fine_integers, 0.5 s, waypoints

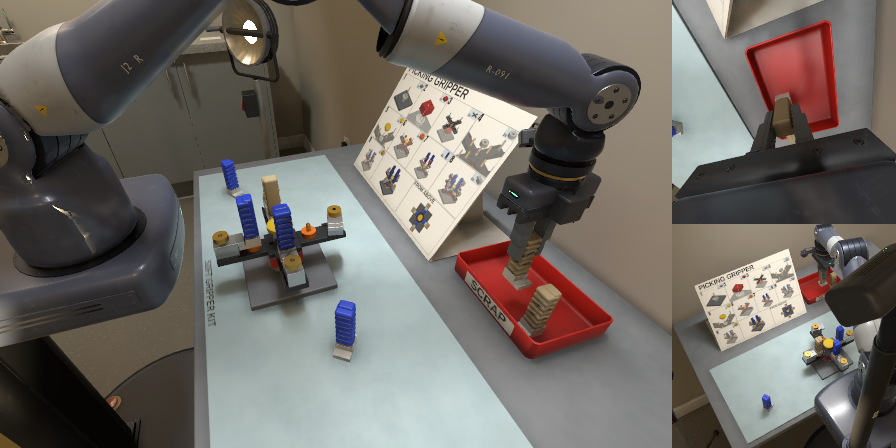R 671 -195 121, 0 0 -100, 100 -2 0, 24. Base. Camera 293 -478 466, 23 76 -61, 95 -31 -3
67050,-19474,12062,22350,22009,22,2389,0,0,0

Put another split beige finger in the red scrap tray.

67098,-19711,6925,22367,22020,9,40,-2,1,0
